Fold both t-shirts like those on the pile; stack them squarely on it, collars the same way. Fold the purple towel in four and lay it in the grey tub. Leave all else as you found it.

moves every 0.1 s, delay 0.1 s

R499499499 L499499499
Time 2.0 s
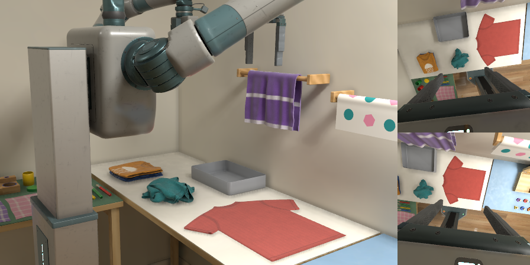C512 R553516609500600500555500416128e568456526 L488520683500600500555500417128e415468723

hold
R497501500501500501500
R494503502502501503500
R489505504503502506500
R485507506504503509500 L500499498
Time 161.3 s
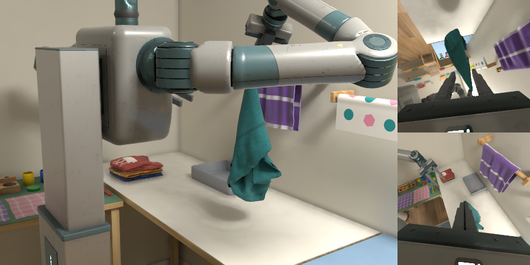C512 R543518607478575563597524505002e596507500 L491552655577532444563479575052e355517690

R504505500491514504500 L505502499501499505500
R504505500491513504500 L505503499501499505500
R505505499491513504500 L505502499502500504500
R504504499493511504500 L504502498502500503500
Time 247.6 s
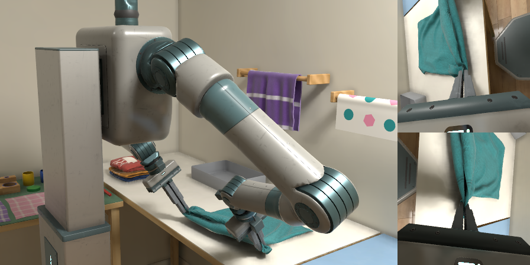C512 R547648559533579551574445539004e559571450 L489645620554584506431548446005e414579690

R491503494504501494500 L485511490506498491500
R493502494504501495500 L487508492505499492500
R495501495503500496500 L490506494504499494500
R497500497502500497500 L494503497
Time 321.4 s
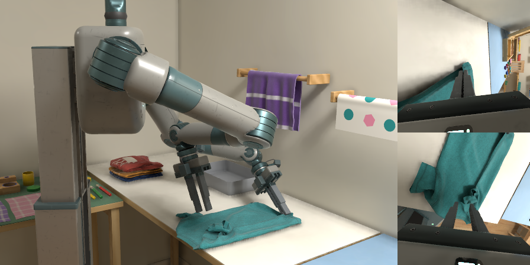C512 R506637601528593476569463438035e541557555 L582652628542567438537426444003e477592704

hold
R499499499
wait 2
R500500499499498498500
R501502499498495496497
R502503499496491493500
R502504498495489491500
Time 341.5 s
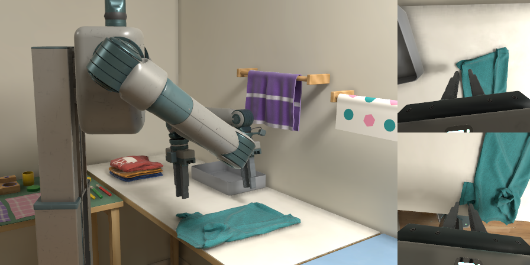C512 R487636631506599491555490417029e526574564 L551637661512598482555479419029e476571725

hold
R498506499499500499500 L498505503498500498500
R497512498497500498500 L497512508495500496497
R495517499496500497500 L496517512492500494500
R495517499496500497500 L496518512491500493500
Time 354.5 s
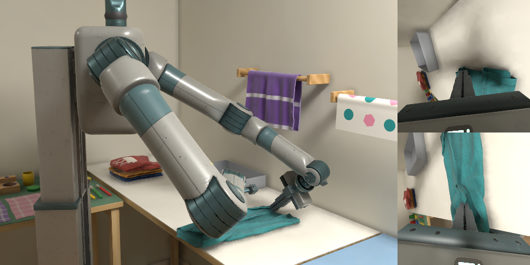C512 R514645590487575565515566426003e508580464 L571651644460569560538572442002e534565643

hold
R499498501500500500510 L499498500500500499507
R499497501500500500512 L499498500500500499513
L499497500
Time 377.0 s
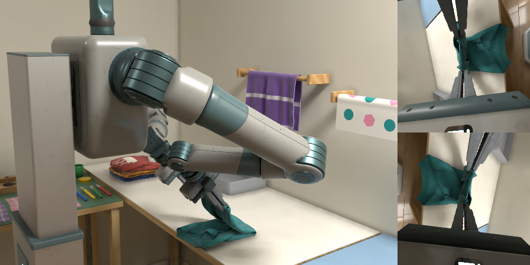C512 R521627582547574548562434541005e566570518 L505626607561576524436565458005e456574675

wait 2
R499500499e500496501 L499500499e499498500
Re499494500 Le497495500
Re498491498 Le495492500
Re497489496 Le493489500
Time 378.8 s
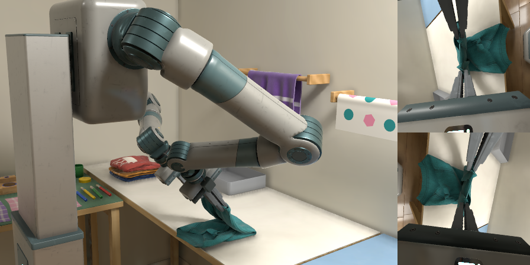C512 R521627582547574548562433541005e562557514 L505626607562575524437565458005e450560673

hold
hold
R499499499
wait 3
R497501498501500499500 L496501498501500499500
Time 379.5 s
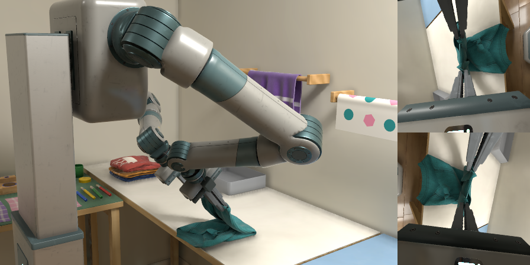C512 R521627582547574548562434541005e562556514 L505626607562575524437565458005e450559673

R495503496501500498500 L492504496501500498500
R491506494502500497500e489517493 L487509492502500497500
R488509492503500496500e484525485 L484511490503499495500
R485512490503501496500e479532477 L482514489504499494500
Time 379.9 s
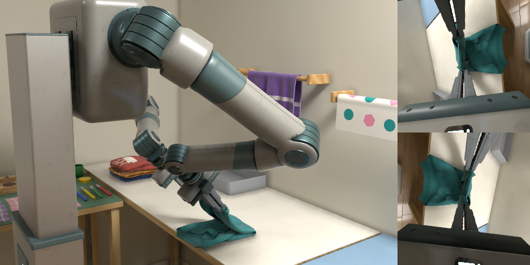C512 R519628581549572549561432541005e560558513 L502628606563573525438567459005e448562672

R485513489504500495500e476533475 L482515488504500494500e482524485
R484515489503500495500e475532474 L483516489504500495500e474526485
R484516489503500495500e474530474 L483517489503500496500e467528485
R484517489503500495500e473529473 L484517490503500495500e465527485
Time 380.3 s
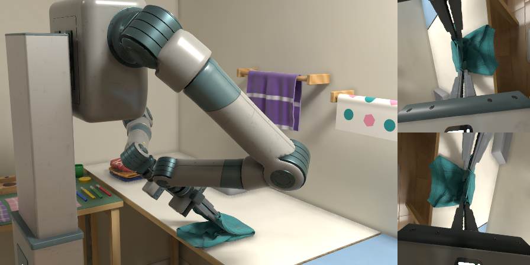C512 R514633578553568551557427538005e552570505 L497633602567568528442573462005e443570666

R484518489504500495500e473527473 L485517490503500495500e464525485
R485519490504500496500e472525473 L485518490503500495500e466522485
R486519491503500496500e473522474 L486519491503500496500e473518485
R488517492502500497500 L488517492502500496500
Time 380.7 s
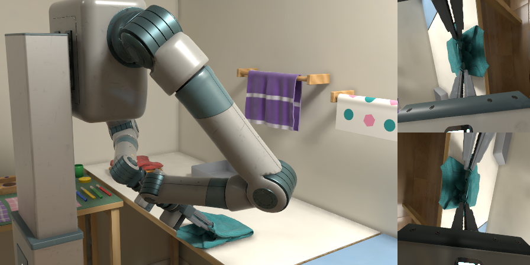C512 R509640574556563553553423535005e542580496 L491640599571564531446577465005e431579660

R491513494502499497500 L492513494
R495507496 L495507496
hold
hold
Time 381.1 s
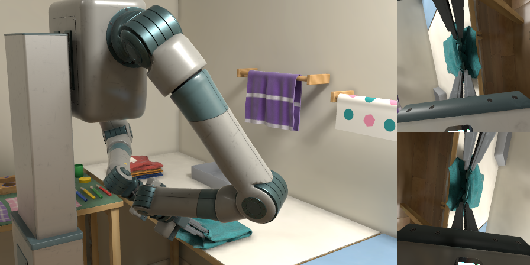C512 R506644572558560555551421534005e536584491 L489644597573561531449579466005e426583657

hold
hold
hold
hold
hold
hold
hold
hold
hold
hold
hold
hold
hold
hold
hold
L499500500
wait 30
R498501499501500499500e495503496 L498501498502500498500
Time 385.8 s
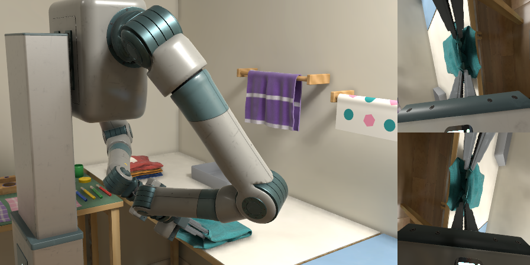C512 R506644572558560555551421534005e536584491 L489644597573561531448578466005e426583657

R496503498501501498500e490507492 L496502496503500497500e490507493
R494504497502501497500e485509489 L494504495503500496500e484509490
R493504496503500496500e485509490 L494504495503500495500e482509491
R493504496503500496500e487507492 L493504496503501495500e487507492
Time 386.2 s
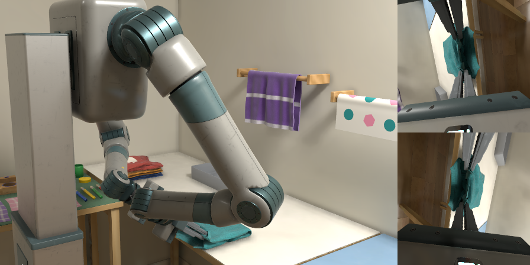C512 R505645572560558555549419532005e533586489 L488645596574558533451581468005e423585655

R494504496503500496500 L494504496503501495500
hold
L498501498
hold
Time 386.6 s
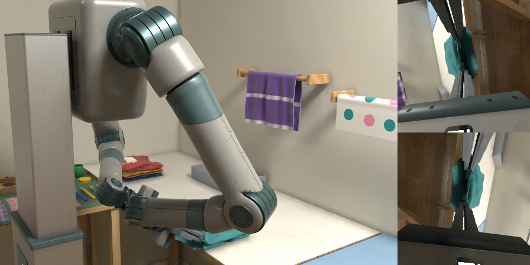C512 R503647571562554557546416530005e529588487 L486647595577553534455584470005e419587652

R499500500 L499500499
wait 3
R499498499500500499510 L499499500500500500510
R499498499500500499511 L499498500501499500511
R498497499
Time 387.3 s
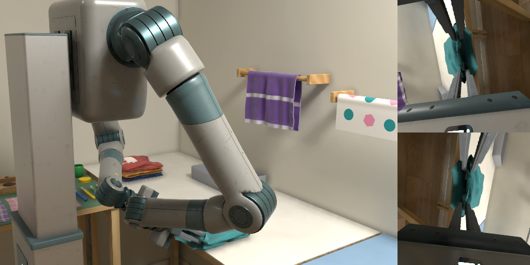C512 R503647571562554557546416530016e529588487 L486647595577554534455584470016e419587652

R498497499501499499508e496502493 L499497499501499499508
L498497499e495501499
R498498498 Le492502499
R499498499500500499500
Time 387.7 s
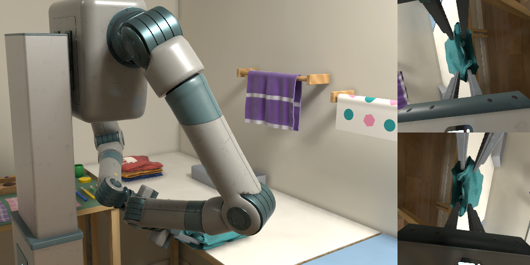C512 R503646571562553558545416530024e528589486 L485646595577553535455585471024e419588651

hold
L500499499
hold
hold
R494498496501500499504 L495498496500500499504
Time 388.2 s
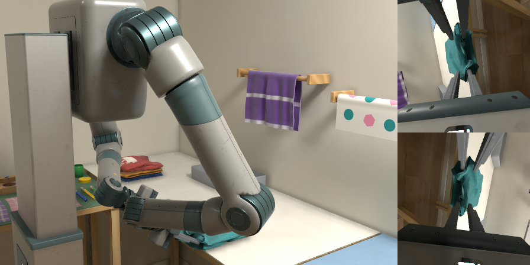C512 R502646571562553558544415530024e528589485 L486646595577553535456585471024e417588651

R489496493501500499508e489505491 L491496493500500499508
R485495491501500499500e485506488 L487495490501500498500e489505493
R485495490501500499504e483506484 L487494489501500498504e485505491
R484495490502500498500e484506486 L487495489e482506490
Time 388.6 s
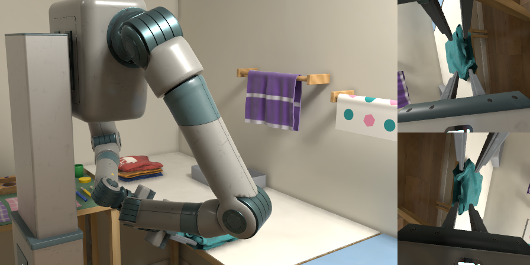C512 R500645569563552558544415529032e525590483 L483645593578552535456585471032e416589649

R485495490502500498504e482506485 L487495490501500498504e481505491
R485495491e483506487 L487495490e481505491
R486495491501500499500e483505485 L488495491e482505491
R489497494e487504489 L492497493e487503494
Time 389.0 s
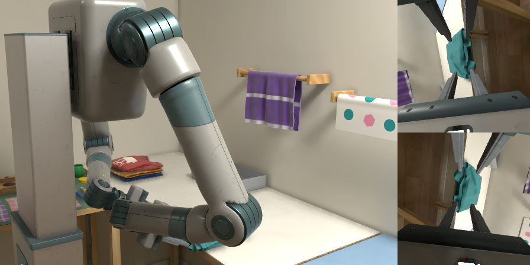C512 R495644566564550559542414528040e519592478 L479644589579550536458586472040e409591646

L496498496
R498499499
hold
hold
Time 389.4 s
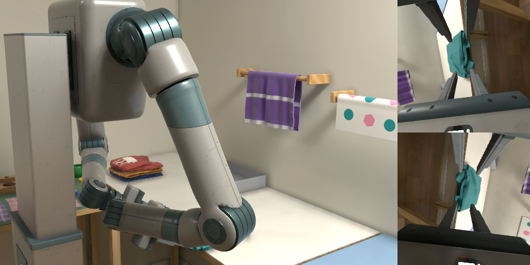C512 R492643564564549559542413527040e516593475 L477643588579550536458586472040e406592644

R500502500500500500511 L500502499500501499511
R501505501500500500532 L501506499501501499531
R503510502 L503510499
R505513503500500500508 L505513500500500500509
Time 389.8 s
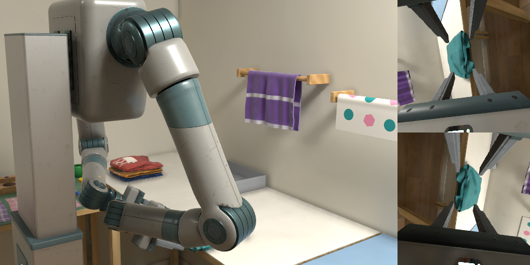C512 R492644564564549559542413527072e516593475 L477644588580549535459587473071e406592644

R506516503 L505515501
R505516503 L504516502500500500500
R504516503 L504516502
R504515503 L504515503e506501499
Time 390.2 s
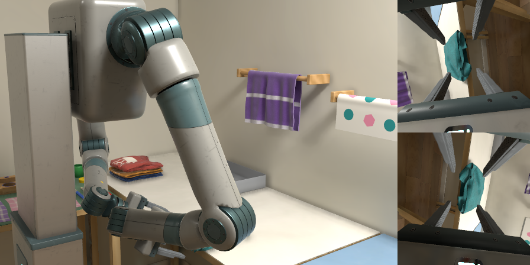C512 R494649566564549559542413527080e516594476 L479649588580549535459587473080e407593643

R507510505 L508511505
R511505507e508498507 L511505507
R514501509 L514501509
R514499510 L514499509
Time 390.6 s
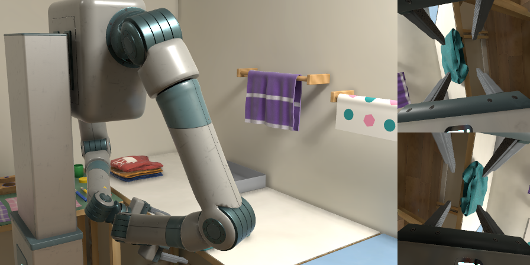C512 R497653567564549559542413527080e516594477 L482653590580548535459587473080e409593643

R514499509 L514499509
R513498509 L513498509
R511498507 L511498508
R508498506 L508498506
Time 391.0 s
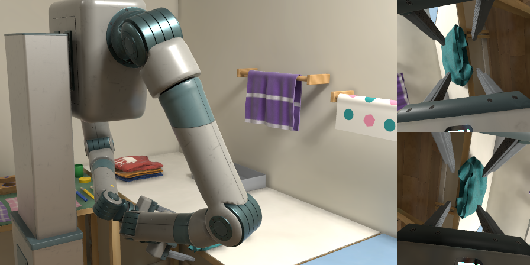C512 R502653571564549559542413527080e520592479 L487653593580549535459587473080e411592645

R505499503 L505499503
L502499501
hold
hold
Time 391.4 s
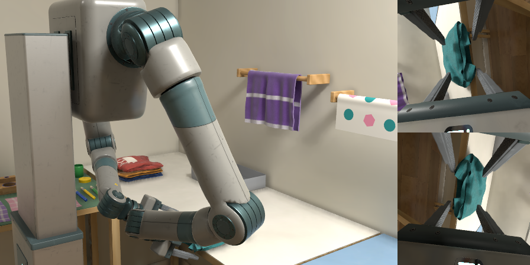C512 R504653572564549559542413527080e521592480 L489653595580549535459587473080e412591647

R499498499500500500495 L499498499500500500495
R499497499500500500484 L499497499500500500485
R499495499 L498495499
R499494499500500500491 L498494499500500501490
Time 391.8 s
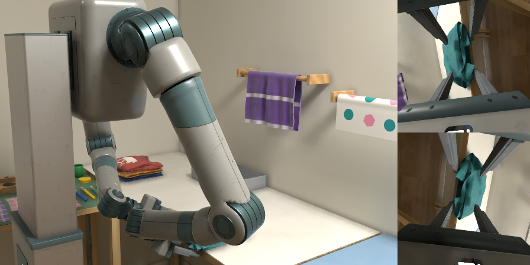C512 R504652572564549559542413527064e521592479 L489652594580549535459587473065e412591647

R498493499 L498493499e503499502
R498493499500500499491 L498493499500500501491e503499502
R498493499 L498493498e502499501
R498493498500500500492 L498494498500500500493e500499500
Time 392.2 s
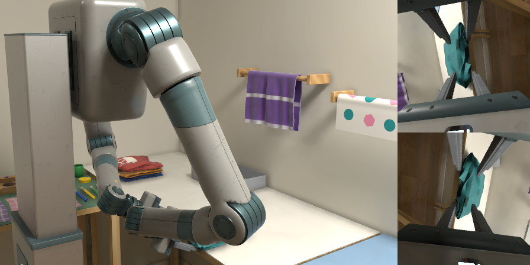C512 R504650572564549559541413528046e521592479 L489650594579550535458586473046e412591647

R499495499 L499495499e500499500
R500497500500501500495 L500497500500500499494e501500501
R502499502 L502499502
R503501502500500500494 L503501502500500500494
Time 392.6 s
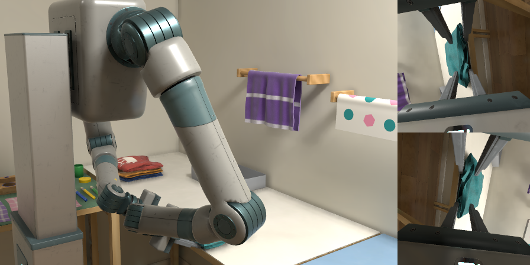C512 R504649572564549559542413527033e521591479 L489649594579550535458587473033e412590648

R505502503e505498504 L504502503
R505502503500500500491e505498505 L504502503500500500492
R504503503 L504503503
R503504502500500500491 L504503502500500500490
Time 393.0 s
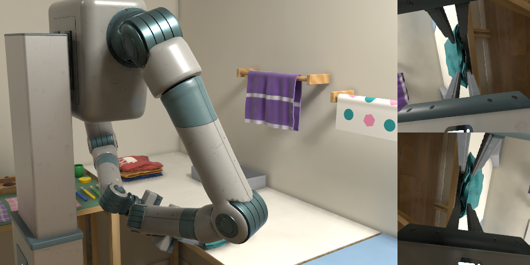C512 R506649573564549559542413527018e523591480 L490650595579550535458587473019e413590648

R503504502 L503504502
R502504501500500500495 L503504501500500500495
R502504501500500500495 L502504501
R500504500 L501503500
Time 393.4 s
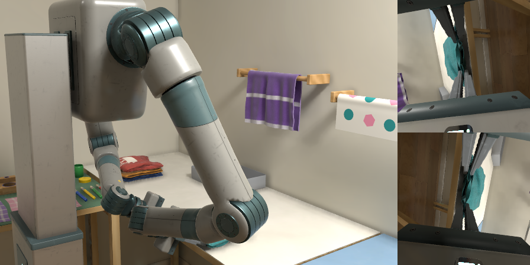C512 R507651574564550559542413527006e523591481 L492651596579550535458586473006e414590648

R500502500 L500502500
hold
hold
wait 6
R500494500499500501500 L500494501499500501500
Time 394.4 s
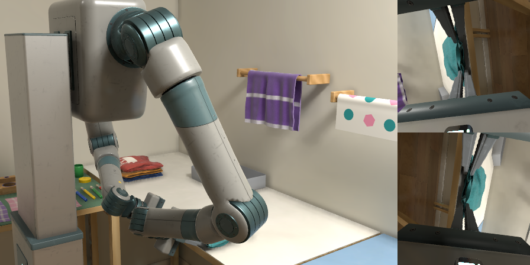C512 R507652574564550559542413527006e523591481 L492652596579550535458587473006e414590648

R502488501498500503500 L502488502498500503500
R505480503497500505500 L505480504497499505500
R508475505496500507500e519489502 L508475505496499507500e509490515
R510472507495500508500 L509472506495499508500e512488518
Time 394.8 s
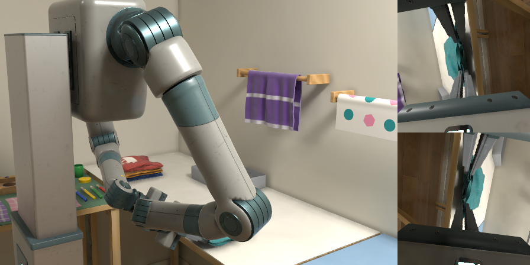C512 R508648575562554557545416530006e525590480 L493648597577554534455584470006e414589650

R510472507494500509500 L511471507494500508500
R512473508494500509500 L512472508494500509500
R514474509494500509500 L514473509494500509500
R515475510494500509500 L515475510494500510500
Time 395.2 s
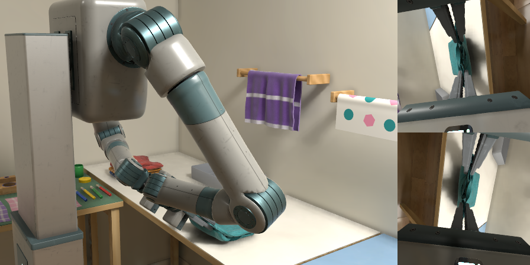C512 R512638577555564553554424535006e532586481 L497638600571564530446576464006e418584657

R516476511493500510500 L517476511494500510500
R517477512493500510500 L518477511494500510500
R518478512494500510500e526480515 L518478511493500510500e523480519
R518478512494500509500 L517479511493500510500e524478519
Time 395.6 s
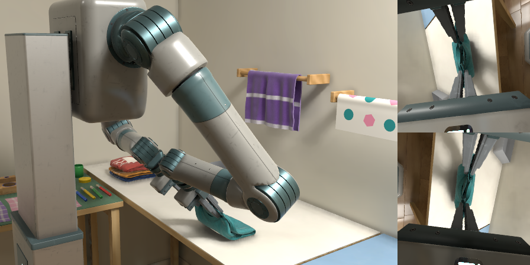C512 R518630581547574547563434541006e540581485 L503630604562574525437566459006e425579663

R518478512494500510500 L518478512493500510500
R519478512493500510500 L518479512494500510500
R519479513493500511500 L519479513493500510500
R520480513493500510500 L519481513493500510500
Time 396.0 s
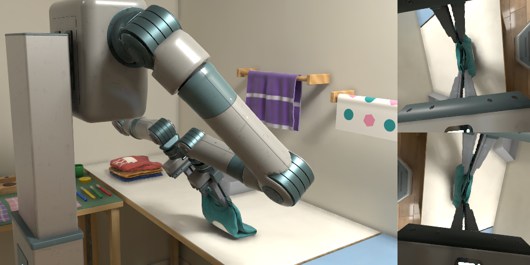C512 R525623586538583542570445546006e549573490 L510623608553583519430555454006e433572669

R520482513493500510500 L520481513493500511500
R520482513493500511500 L520482513493500511500
R520482513493500511500 L521481513493500511500
R519480513493500511500 L519480513493500511500
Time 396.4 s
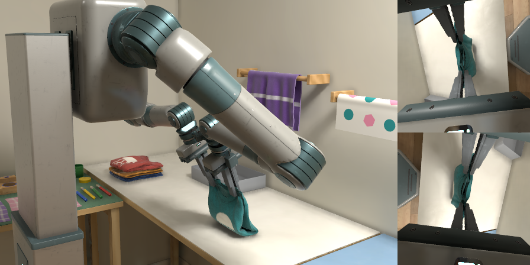C512 R532617591527590534576459550006e556566495 L517617613541590512424541450006e440564674

R517478512492500511500 L518478512492500511500
R515475511493500511500 L515475510492500511500
R513472509493500511500 L513473508493500510500
R511470507494500510500 L511471507494500510500
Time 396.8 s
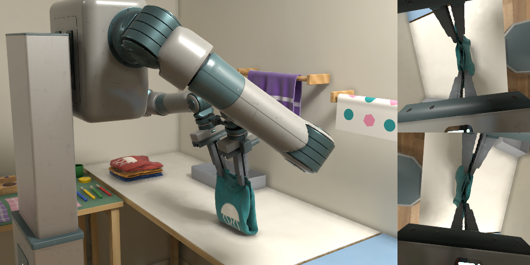C512 R539609595514596526581474553006e562558500 L523609617529596503419526447006e447555677

R510469506494500509500 L510469506494500509500
R509468505494500509500 L509468506494500509500
R507467505494500508500 L507467505494500508500
R505466504494500508500 L505467504495500508500
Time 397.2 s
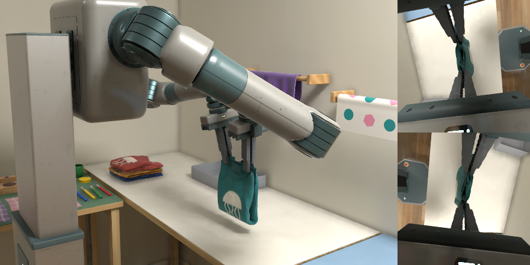C512 R542599597503598519583487554006e567550505 L527599620518598496417513445006e453547679

R503467503495500508500 L504467502495500508500
R502472501496500507500 L502471501496500507500
R501478500497500505500 L500477500497500505500
R500487499 L499486500498500503500
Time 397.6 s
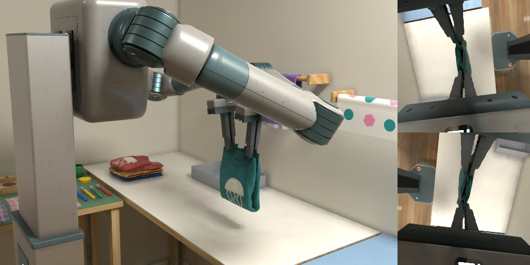C512 R544588598494599513583498555006e570543510 L529588621509599490417502445006e459541680

hold
R499497500
hold
hold
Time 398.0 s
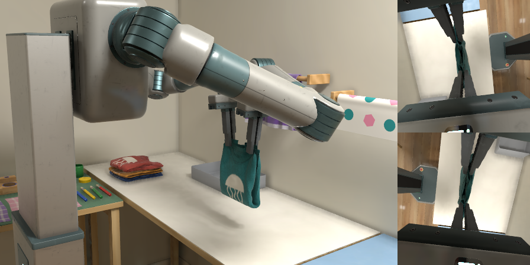C512 R544586599493599512583499555006e571542512 L529586621508599488417500445006e460539680

hold
hold
hold
hold
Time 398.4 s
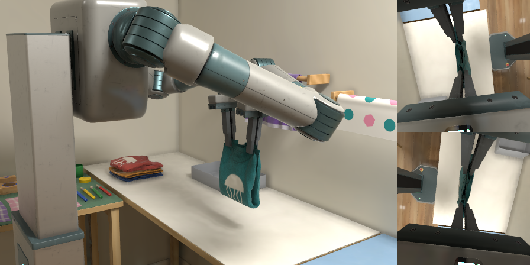C512 R544586599493599512583499555006e571541512 L529586621508599489417500445006e460539680

hold
hold
Re502499502 Le503499501
Re503501502 Le504501502
Re504504503 Le505503502
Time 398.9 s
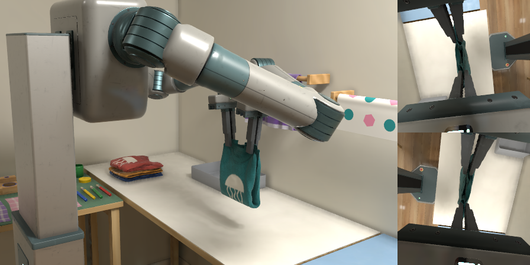C512 R544586599493599512583499555006e571541512 L529586621508599489417500445006e460539681

Re503507504 L499498499e505506501
Re503508505 Le506508501
R499498499e504510506 Le507510501
Re504511507 Le507511501
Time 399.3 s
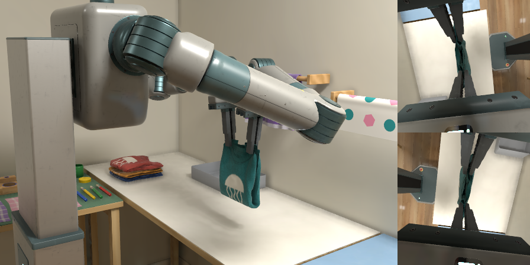C512 R544586599493599512584499555006e572543513 L529586621508599489417500445006e461540681

Re504511507 Le508511501
Re504511507 Le508511501
Re504511507 Le508512501
Re504511507 Le508512501
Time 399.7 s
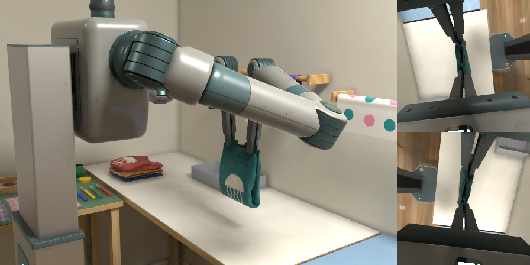C512 R544586599493599512584499555006e574547514 L529586621508599489417500445006e463544682

R499499499499500501500e504511507 Le508511500
Re503511507 L499499499e508511500
Re503511507 Le507510500
Re502510506 Le506510500
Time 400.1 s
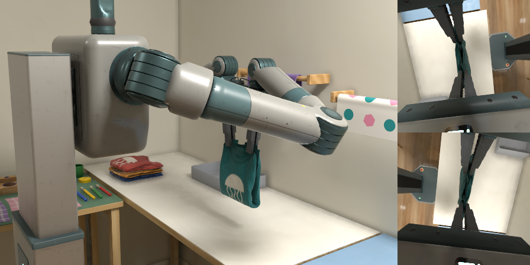C512 R544586599492599512583500555006e575551517 L529586621508599489417500445006e466548683

Re502509505 Le506508500
Re502507504 Le505508499
Re501506504 L499500500e504507500
Le503504500
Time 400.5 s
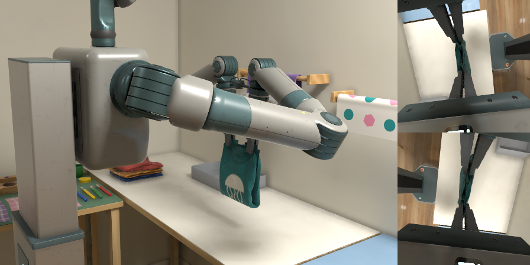C512 R544586599492599511583500555006e576554519 L529586621508599489417500445006e467551683

R499500500
L499500499
hold
hold
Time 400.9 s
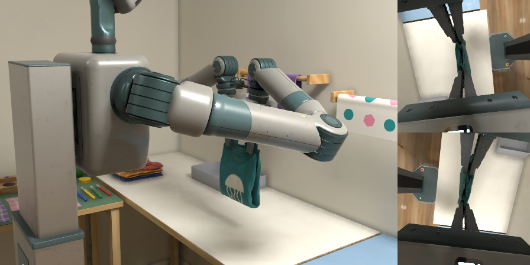C512 R544586599492599511583500555006e576555519 L529586621508599489417500445006e468552683

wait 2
R495499503500501500500e501493503 L496499504500501500500
R489498508500502500500e502484506 L491498510500503500500e489493509
R481497516501504500500e503473513 L485497517500504500500e479484516
R475496521500505500500e501467518 L480496523500505500500e473477521
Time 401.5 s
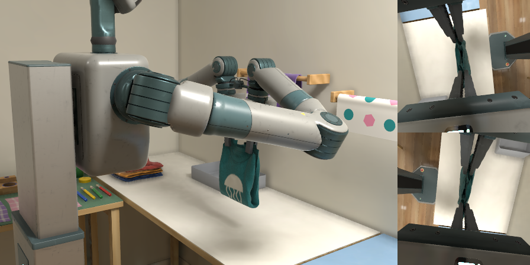C512 R543586600492599511584500554006e576553520 L528586622508599489416500446006e467552684

R472496524500506500500e499468524 L477496526500506500500e467478522
R472496525500506500500e494478528 L476496527500506500500e467484520
R472496525501506500500 L477497527500506500500
R472496525501506500500 L478497526500506501500
